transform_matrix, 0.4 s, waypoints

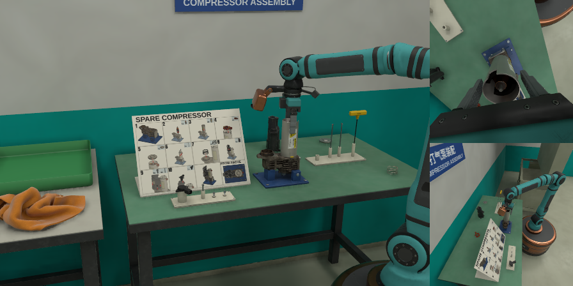R 524 189 953, 0 0 -100, -91 41 0, 79. Camera -814 1163 1444, 85 -42 -32, -44 -90 0
matrix: -0.414 -0.910 0.003 0.524 -0.910 0.414 0.004 0.189 -0.005 -0.001 -1.000 0.953; gripper: 0.079

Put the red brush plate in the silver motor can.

matrix: -0.416 -0.909 0.000 0.524 -0.909 0.416 0.007 0.189 -0.006 0.002 -1.000 0.986
